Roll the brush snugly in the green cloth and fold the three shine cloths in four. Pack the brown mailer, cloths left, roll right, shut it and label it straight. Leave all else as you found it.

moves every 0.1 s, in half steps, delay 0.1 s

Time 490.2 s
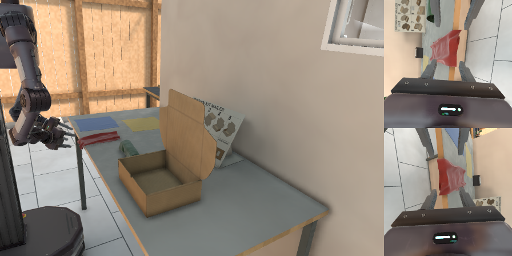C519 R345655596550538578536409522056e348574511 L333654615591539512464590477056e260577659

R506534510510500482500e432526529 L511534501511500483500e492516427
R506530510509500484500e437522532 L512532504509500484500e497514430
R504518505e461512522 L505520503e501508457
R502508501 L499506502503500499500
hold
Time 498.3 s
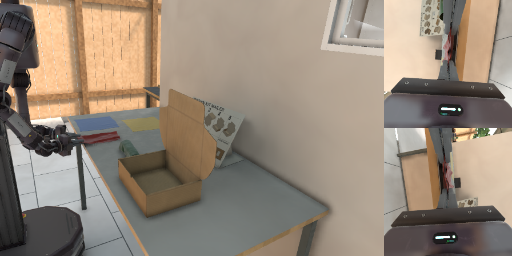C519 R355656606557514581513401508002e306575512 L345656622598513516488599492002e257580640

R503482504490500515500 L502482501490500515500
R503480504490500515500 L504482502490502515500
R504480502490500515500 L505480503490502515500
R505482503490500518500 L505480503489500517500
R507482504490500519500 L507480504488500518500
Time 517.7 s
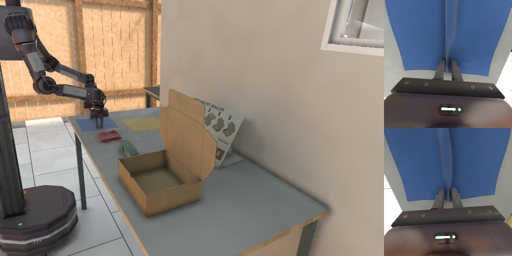C519 R357661671495599509586500551018e312579601 L331661714505600492414500449016e255571734

L496506498
hold
R498502499
hold
L496504498
R496504498
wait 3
L496506498
hold
hold
L496504498
hold
hold
R498502499
R498502499500500500493 L496506498500500500497
R498504499
hold
R496504498500500500504 L496504498498500499497
L496504498498500499497
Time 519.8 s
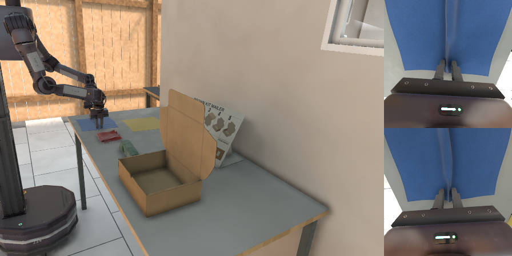C519 R357661671495600509586500551011e312579601 L331661714505600492414500449013e255571734

hold
R499502497500500500494 L497506501500498500493
R499504497500500500494 L497504501500498500493
R498504499500500500494
hold
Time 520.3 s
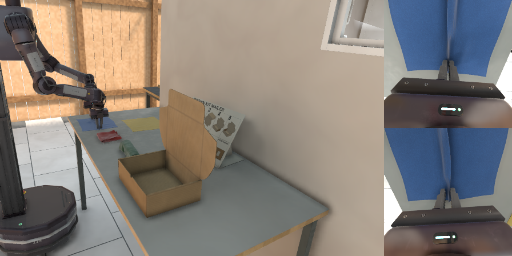C519 R357661671495600509586500551004e312579601 L331661714506599491414501449004e255571734

hold
hold
R496502498
hold
R496504498
hold
hold
hold
hold
hold
hold
R496502498
hold
R496504498
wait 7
R496502498
hold
R496504498
hold
hold
hold
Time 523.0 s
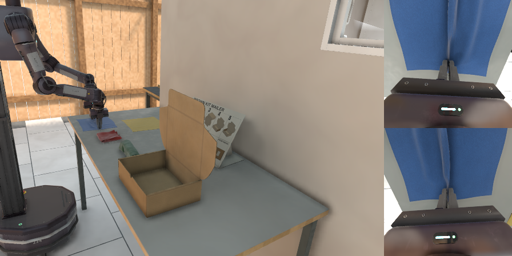C519 R357661671496600509586499551004e312579601 L331661714506599491414501449004e255571734

hold
hold
hold
R496502498
hold
R496504498
hold
hold
hold
hold
hold
hold
R496502498
hold
R496504498
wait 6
R496502498
hold
R496504498
hold
hold
R496494498502498501500 L497496501
R498484499 L496486503
R500476500502500501495 L499476502499500497495
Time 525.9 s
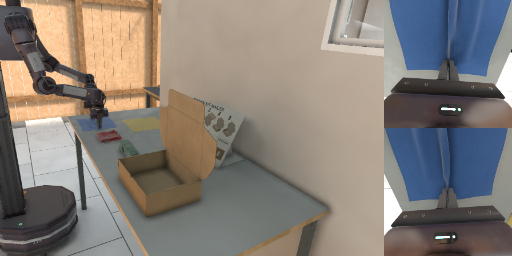C519 R357660671495599509586500552003e312579601 L331661714506599491414500449003e254571734

R500474500504500500500 L497472501
R500470500 L498470504500500496500
R503470499505500498500 L501470503498500495500
R505468503506500497500 L505468503499500493500
R507466504507500495500 L509466505500500491500
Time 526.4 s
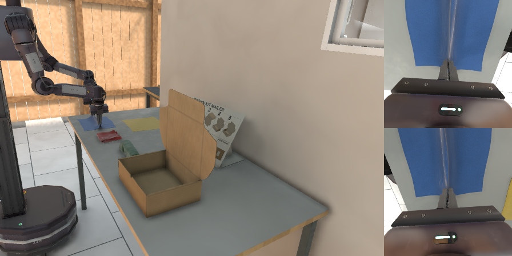C519 R357653672496599513586497551002e309580600 L332653715510599490414503449002e251570737

R512464504510500494500 L510464507501500489500
R512464504512498495500 L510464507499500488500
R512462507510498494500 L512464507499502488500
R514464508510500494500 L514464508500502487500
R516462509513500489500 L517460511505500482500
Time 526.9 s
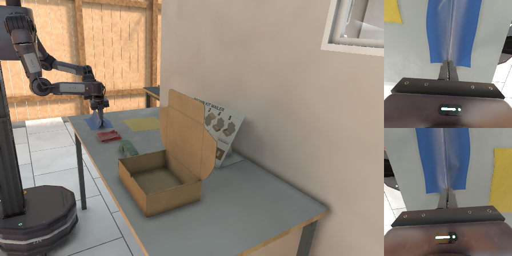C519 R360644674500598522585488552002e307580599 L335644717519598490414511449002e247569740

R518460510516500484500 L517460511507500479500
R519458510517498482500 L518458512510502478500
R522458510517498482500 L519458510510502478500
R520466509515500481500 L518464510510500478500
R516474509515500481500 L514474508510500478500
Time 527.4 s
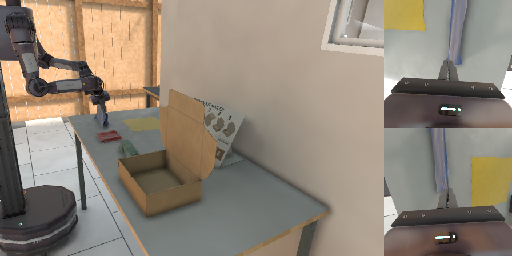C519 R366632677515592536581468549002e307579589 L341632720539592497419532452002e239566745

R509484505515498481500 L509484505510502478500
R504492502513500480500 L504494502510502478500
R499498497512500482500 L499500502510500481500
R497502496511500483500 L496504498510500482500
R496508495511500483500 L496506495510500482500
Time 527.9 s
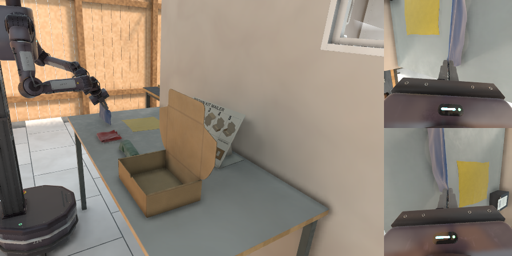C519 R368629678530583547573449544002e306576576 L343630721555583504426551456002e230563749

R494512494509500484500 L493510496510500485500
R493512496508500486500 L490514497509500487500
R491512495507502488500 L491512495508500486500
R494508494505502491500 L494506499
L497502501
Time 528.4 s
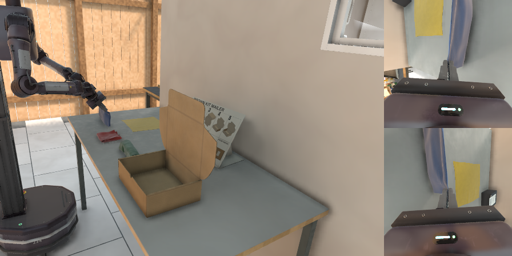C519 R367633677540575553566437540002e304574569 L341633720566575510433564461002e227562750

hold
hold
L498498499
hold
hold
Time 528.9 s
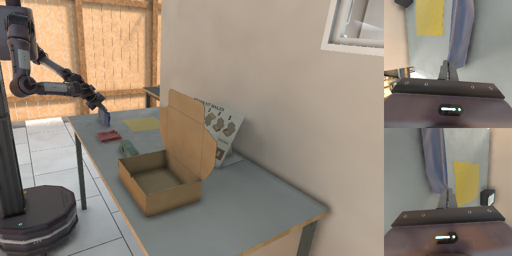C519 R367633677540574553566436539002e304574569 L341633720566575510434564461002e227562750

hold
hold
hold
hold
hold
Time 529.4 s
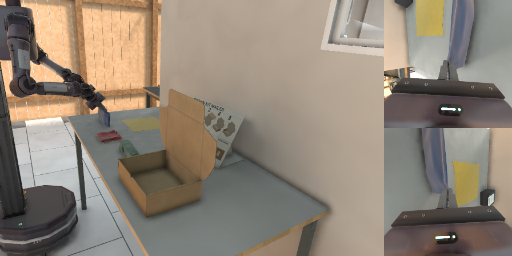C519 R367633677540574553566436539002e304574569 L341633720566575510434564461002e227562750

hold
hold
hold
hold
R494502494501500498500 L493504496502498496500
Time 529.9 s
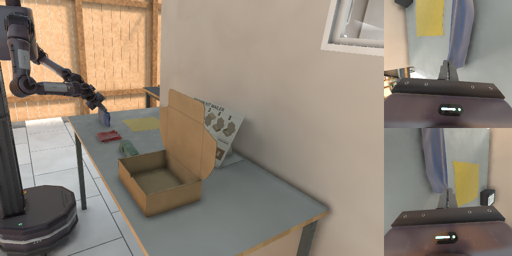C519 R367633677540574553566436539002e304574569 L341633720566575510434564461002e227562750

R489506492503500495500 L486508492503498495500
R484510491504500493500 L483508489506500494500
R482512490504500493500 L483508489506500494500
R483512489504500493500 L483512489504500493500
R482512488504500493500 L482514488504500493500
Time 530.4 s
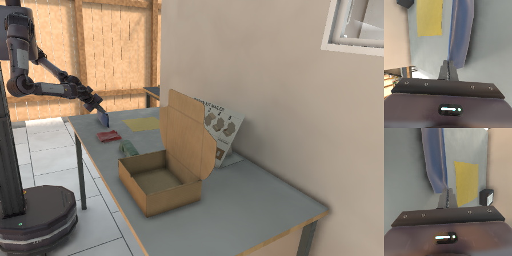C519 R363635676544571555563432538002e302573566 L338636718569571513437568462002e225563748

R479514489504500493500 L480514487505500491500
R479514489504500493500 L479514489504498493500
R477518488503500495500 L478516486503498495500
R478518486503500495500 L478518486505500496500
R476518485 L478518486505500496500
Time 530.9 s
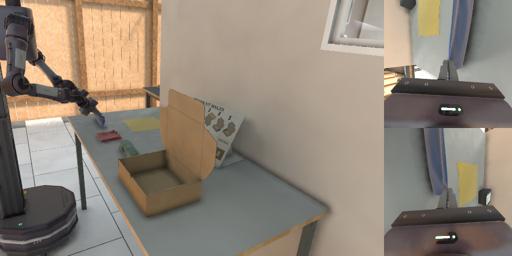C519 R358640673548567557559427535002e298572563 L332640715573567515441573464002e223565745

R476520485502500496500 L478518486503500495500
R478520486503500495500 L476520485
R475520487503500495500 L475520487502500496500
R475520487502500496500 L475520487503500495500
R476520485504500497500 L475520487503500495500
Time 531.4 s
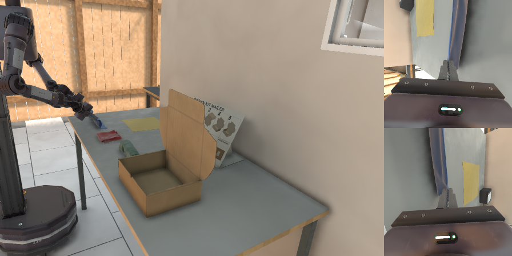C519 R352646669550564559556424534002e294571561 L326646711576563517444576466002e221567742

R478518486505500496500 L478518486503500495500
R478518486 L478520486
R477518488502502496500 L478520486501500498500
R479518489 L479518489503500499500
R482518488 L479518489
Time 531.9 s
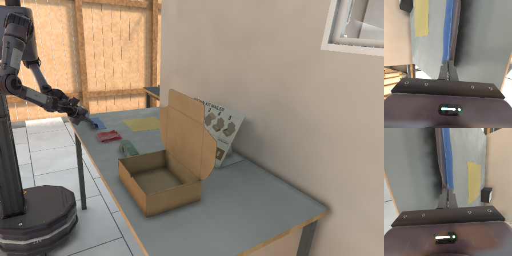C519 R346651665552561560554422532002e290571561 L321651708577561518446578468002e219569738

R482518488 L481518490501500498500
R482516488 L483516489
R482514490 L484514491
R486514492 L486514492
R488512493 L486512492
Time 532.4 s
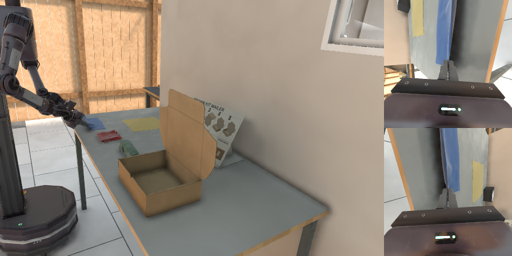C519 R341656662552561560554422532002e288571561 L316656705578560518447579469002e218571735

R491506495 L492506493
hold
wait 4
R500500500 L499500502
hold
hold
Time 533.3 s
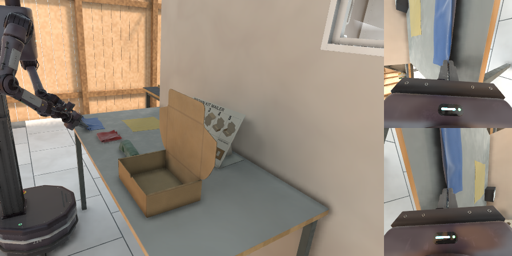C519 R340657662552561560554422532002e288571561 L315658704578560518447579468002e218571734

L497498501
hold
hold
R498498499499498497510 L498498499500500500510
R500496500499498497520 L500494500500500500520
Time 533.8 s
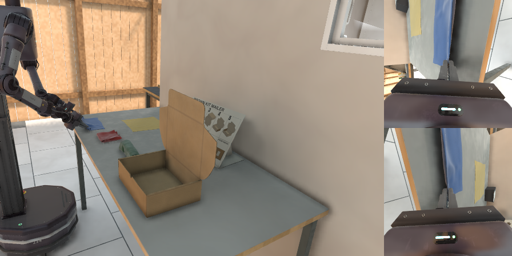C519 R340657662552560560553422532002e288571561 L315658705578560518447579468002e218571734

R500494500 L500492500
R500494500 L500494500498500499500
hold
hold
L499498497
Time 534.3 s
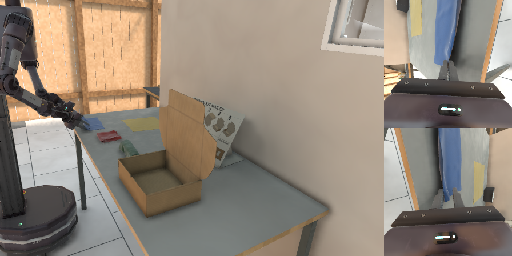C519 R341657662552560560553422532022e288571561 L315657705578560518447578468002e218570735

hold
hold
hold
hold
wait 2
R484498491 L484498491
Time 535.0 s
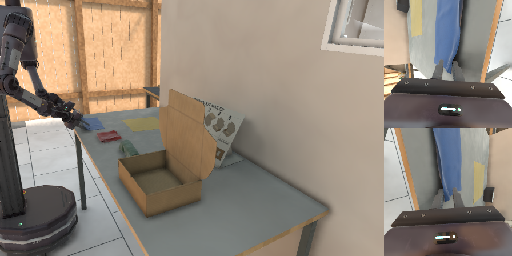C519 R341657662552560560553422532022e288571561 L315657705578560518447578468022e218570735

R473496483500502500503 L472496485502502501503
R470492479 L470492484
R477486483499500502507 L474490488499500502507e493492510
R488478484495500509500 L481480497496500507500
R500470484492500514507 L486468504492500514505
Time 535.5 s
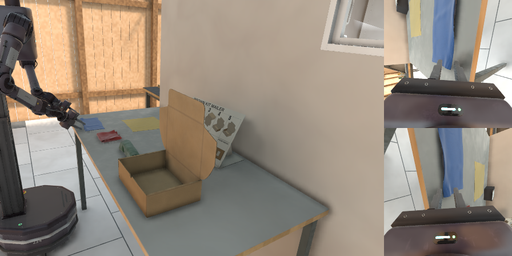C519 R335654658551563559556424533029e286568556 L309654702576562517444577468029e215568737

R505462482490500518500 L487462511489500517500
R505458482490500519505 L487458516488500518505
R510462482490500519500e519478474 L490462519489500521500
R515470485489500521504 L493468521488500523504
R522474489486500522500 L502472526487500520500
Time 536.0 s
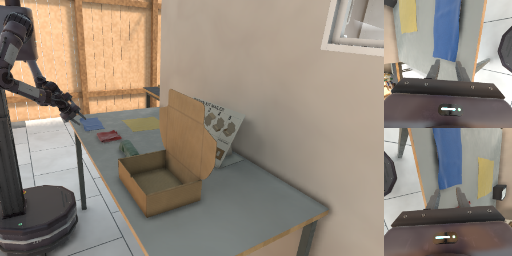C519 R337644653538577552568439540043e292561548 L306644706563577509431561460043e212557749

R529474493486500522504 L508476527487500520504
R532480495489500521500 L513480530487500520500
R534484496490500518500 L513482530490500519503
R532486499491500516500 L512486529490502518500
R528488499491500513500 L510490524492502514500
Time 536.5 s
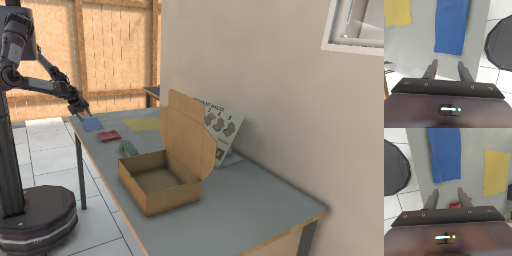C519 R347639652523587543578457545047e300563551 L310638715548588500422543454050e214550756

R514494499493498508500 L504494514495500509500
R503498499498498504503 L501498503
hold
hold
hold
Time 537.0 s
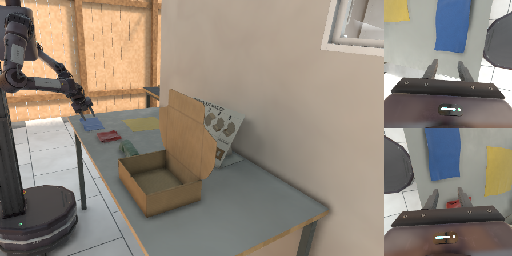C519 R349638652520589540579461547047e302565553 L311638717545589498421539453050e215550757

L498500499
hold
hold
hold
R496498498
hold
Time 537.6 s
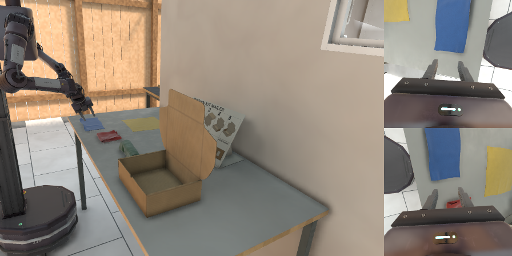C519 R349638652520589540579461547050e302565553 L311638717545589498421539453050e215550757

L497498496
hold
hold
hold
L504500497496492503503
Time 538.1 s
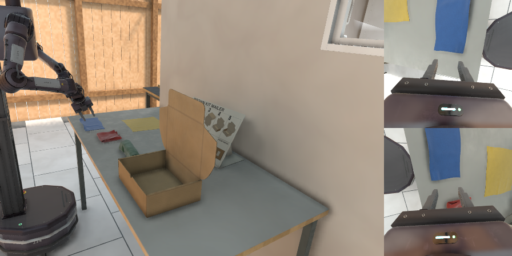C519 R349638652520589540579461547050e302565553 L310638716545589498421539453050e215550757

L510500494493486505506
L514500491492482507500
L513502489493480510509
L513502489492478511500
L514502487490478510505
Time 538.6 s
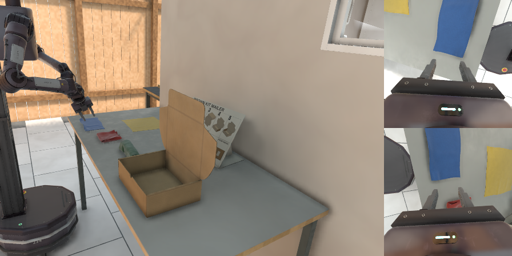C519 R349638652520589540579461547050e302565553 L314638714538592498427529438059e220557753

L516502488490476510500
L517502486490474510504
L518504484487474511500
L518504483487474511504
L518504483489472512500
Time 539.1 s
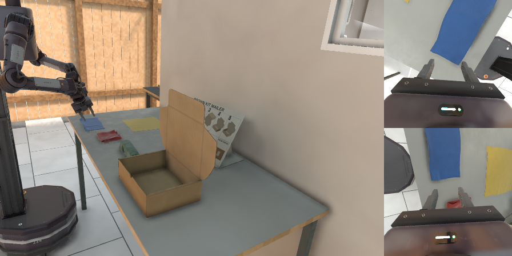C519 R349638652520589540579461547050e302565553 L319640710529596496443514419071e228566746

L518506480488470514505e543528466
L518506480486470513500
L519506481486470513505
L519506478488468514500
L518506476492468511505
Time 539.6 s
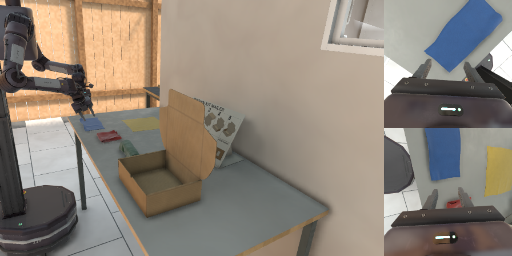C519 R349638652520589540579461547050e302564553 L325642705518598491468497405081e239573735

L520506476497466510500
L522506476500464509506
L524506472500464509500
L524508472501466510504
L522508471502466508500
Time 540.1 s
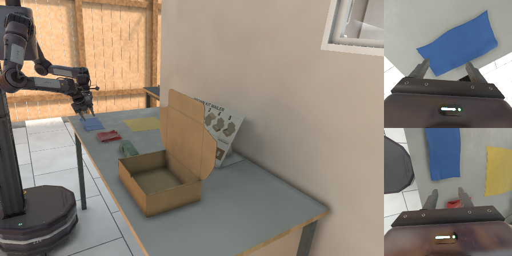C519 R349638652520589540579461547050e302564553 L332644698511599495501495400096e249577724

L520510472502466508505
L517510477502468508500
L515510481501468507505
L511514483501470507500
L508516486501472507503
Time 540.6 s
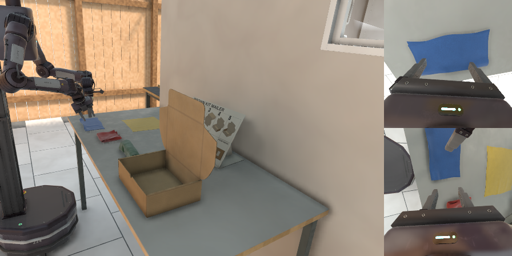C519 R349638652520589540579461547050e302564553 L337647691504600499532498405106e257578714

L505516491502472505500
L500518496502476505500
L498528499501486503500
L497540501
L497542501
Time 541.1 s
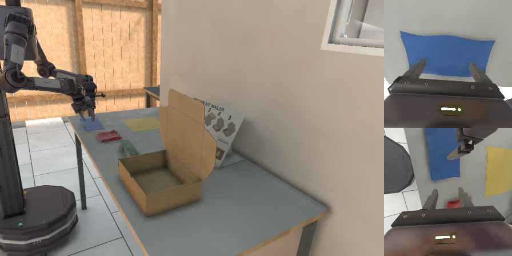C519 R349638652520589540579461547050e302564553 L338655690500600500548500412109e260577713

L497536501
L497522501
hold
hold
hold
hold
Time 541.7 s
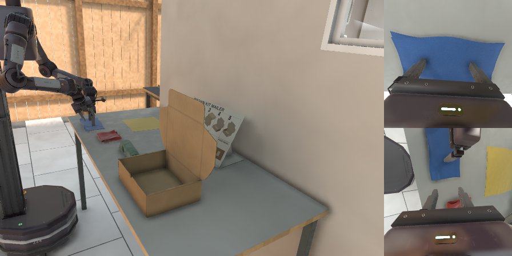C519 R349638652520589540579461547050e302564553 L338660690500600500548500412109e261577714

hold
hold
L498498504
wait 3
L497500501
L497502501
L497506501
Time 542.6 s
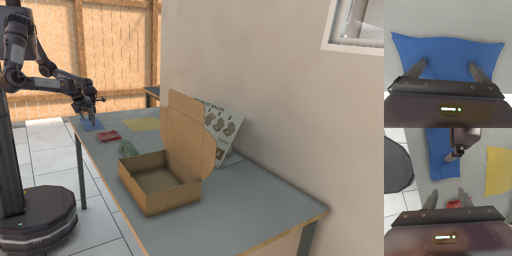C519 R349638652520589540579461547050e302564553 L338661690500600500548500412109e261577714

L497506501
L497504501
L497506501
hold
hold
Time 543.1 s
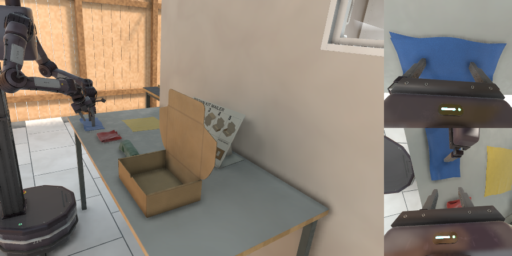C519 R349638652520589540579461547050e302564553 L338661690500600500548500412109e261576714

L497504501500504500500
L496504500500512500500
L493504501500520500500
L490504501500524500500
L490506501500528500500
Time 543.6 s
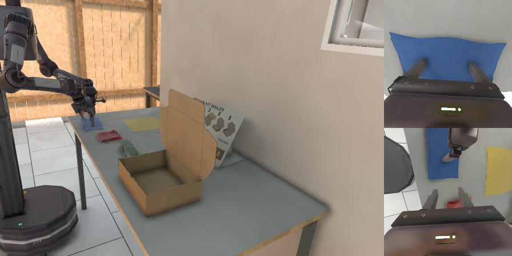C519 R349638652520589540579461547050e302564553 L338661690501600500537500407109e262576716

L489506503500530500500
L489504503499530502500
L489504503499532502500
L490506501500534500500
L490506501500536500500
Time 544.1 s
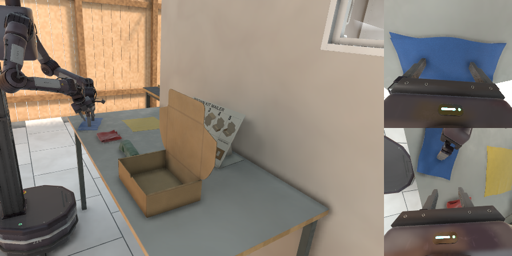C519 R349638652520589540579461547050e302564553 L336661690500600500509500400109e263575719

L489504503500538500500
L487504502500538500500
L488506501500538500500
L489504503499538502500
L487504502499540502500
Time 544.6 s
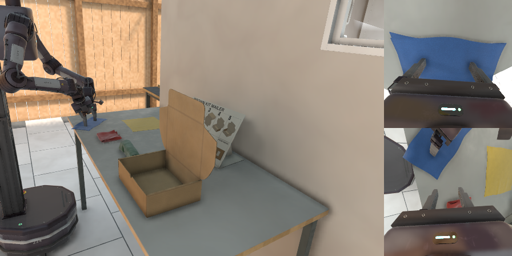C519 R349638652520589540579461547050e302564553 L335661691500600500474500403109e265573722

L490504501500540500500
L490504501500538500500
L490504501500536500500
L490504501500536500500
L489506503500536500500
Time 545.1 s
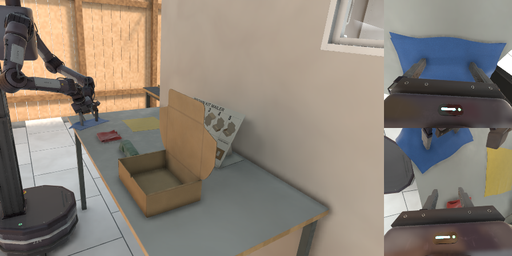C519 R349638652520589540579461547050e302564553 L333661691501600500443500418109e267571726

L487506502500534500500
L487504502502532501500
L489504503502530501500
L492506502500528500500
L492504502500526500500
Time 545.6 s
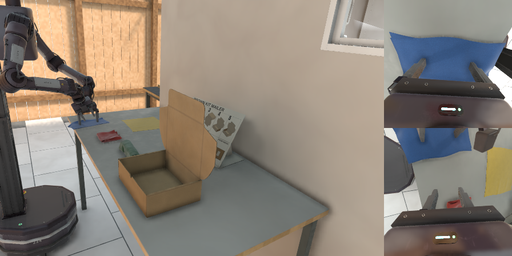C519 R349638652520589540579461547050e302564553 L332661691500600499422500437109e268569728

L490504501500524500500
L492504502500518500500
hold
hold
hold
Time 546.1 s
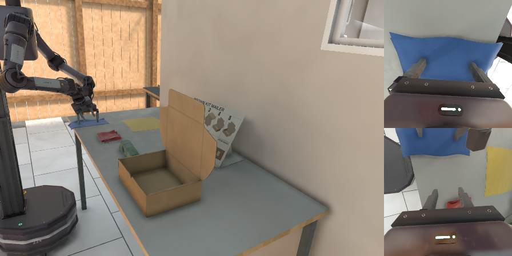C519 R349638652520589540579461547050e302564553 L331661691500600499415500447109e268568729

hold
R494500499500500500503 L494486499500502500491
R490500497500500500504 L494470499500502500490
R487498495501500498500 L496464500500500496489
R484496496504500497505 L494468499502502492500
R479498500506498497500 L488474501501504485491
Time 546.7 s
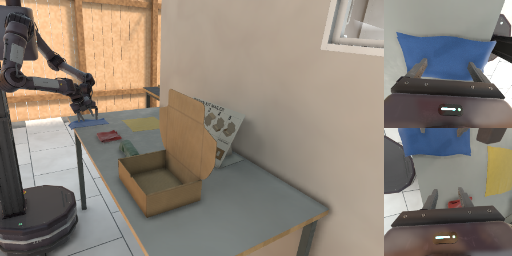C519 R347638651520589542579460547055e301563551 L331655691503600500415503448098e266568732

R476500503507496495500 L484478500501504478491
R471500507508496493500 L474480502502504476500
R466500513509498491503 L468478505501504473494
R458502518511498492500 L458480507500506470500
R454502523510496494500 L450480505501506469495
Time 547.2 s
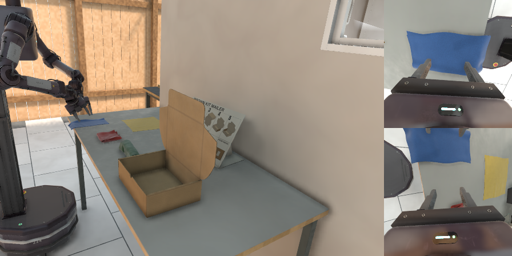C519 R339638653524584549575452545058e297560547 L323649692527596501416524452083e250564746

R453502524509496491500 L444482502501506469500
R451504523509496491503 L444482502500504470494
R452506522510496494500 L445484500500504470500
R452506522510496494500 L447486501502504471500
R453506520511496492500 L448488499503504470494
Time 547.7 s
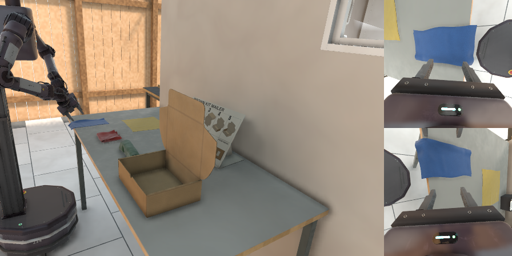C519 R326640660527577558570443544061e290561548 L308645692551586499423546456072e238553758

R452508517511496492500 L450488496502504467500
R452510513512496491503 L455492491503504465500
R455512508513498484500 L462496486507504465500
R459518500515498481500 L468504478513502468500e475552450
R460526494517500477500 L474518472516500470500e466562432
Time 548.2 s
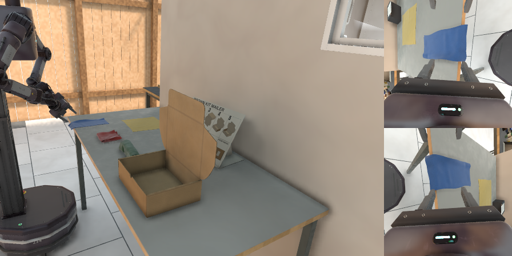C519 R314643663534566567560430538064e282562550 L296643689575567501438569463066e233560752

R461534492517500473504 L479532468518500471500e461564420
R465538493517500473500 L483540468517498473500e459560412
R472536496516500475500 L487540473516498475503e462548411
R479534500515500476500 L494538481515500476500e470538416
R491532504515500476500 L500534491515500476500e479530421
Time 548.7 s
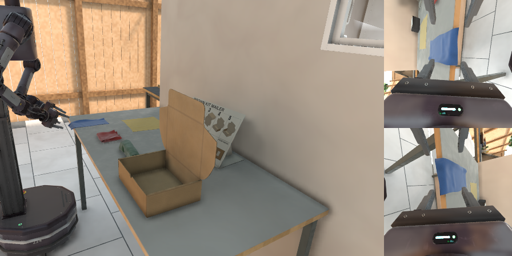C519 R305653662548544576541412526068e274567557 L292653681589545510459588475066e223575729

R501530507514500478500 L505530498514500478500e485526423
R507526508513500480500 L510528503513500480500e491520425
R512524511512500482500 L513526505510500481500e499518422
R514522512511500483500 L517524507511500483500e507514420
R516522513509500484500 L519522510510500485500e516512411
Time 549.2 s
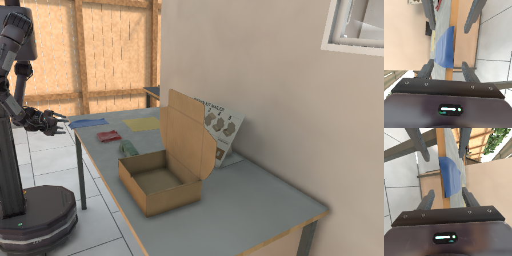C519 R307660664554526580525404515068e272573568 L295660682596526513476596485069e221580712

R513516509507500488500 L511516508508500489500e517506427
L503508504e510504465
hold
hold
hold
